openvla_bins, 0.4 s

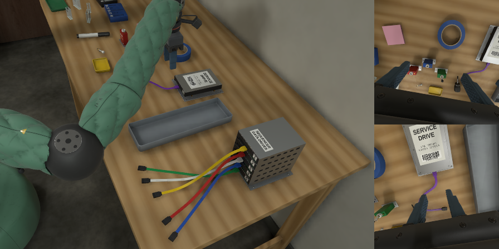R -56 -209 1019, -3 67 74, 39 69 -61, 40. L -110 -452 1128, -8 68 73, 36 70 -61, 110. Camera 737, 8 -68 -73

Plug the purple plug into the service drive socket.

done
